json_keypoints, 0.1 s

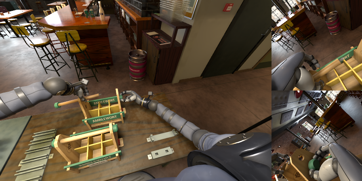R 578 -105 193, 13 99 0, 99 -13 0, 28, tips 16 25 124, 23 68 125, 6 67 125, -10 43 56, -22 42 51. L 608 107 257, -2 -11 -99, -99 14 0, 38, tips 15 -20 124, 24 -73 126, 6 -73 125, -10 -40 66, -22 -39 60. Base. Camera 125 -29 722, 65 -26 -72, -37 -93 0
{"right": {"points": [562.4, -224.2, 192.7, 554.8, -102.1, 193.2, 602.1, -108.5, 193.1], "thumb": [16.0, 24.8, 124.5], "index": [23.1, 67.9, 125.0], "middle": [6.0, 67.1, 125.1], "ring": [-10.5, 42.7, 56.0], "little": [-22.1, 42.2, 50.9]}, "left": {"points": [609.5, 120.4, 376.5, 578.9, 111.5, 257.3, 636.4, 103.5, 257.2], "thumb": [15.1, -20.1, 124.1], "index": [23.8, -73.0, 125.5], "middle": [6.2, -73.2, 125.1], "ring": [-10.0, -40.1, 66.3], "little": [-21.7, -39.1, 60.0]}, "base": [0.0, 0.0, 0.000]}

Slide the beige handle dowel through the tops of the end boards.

{"right": {"points": [562.4, -224.6, 192.5, 562.5, -103.5, 193.1, 594.5, -107.8, 193.0], "thumb": [16.3, 36.1, 122.4], "index": [22.2, 61.6, 123.8], "middle": [6.0, 62.7, 123.8], "ring": [-10.7, 43.0, 56.0], "little": [-21.5, 41.8, 51.2]}, "left": {"points": [609.7, 119.5, 370.4, 579.3, 110.7, 251.1, 636.8, 102.7, 251.2], "thumb": [15.2, -20.0, 124.1], "index": [23.8, -73.1, 125.5], "middle": [6.2, -73.5, 125.9], "ring": [-10.0, -40.1, 66.4], "little": [-21.5, -39.1, 60.1]}}
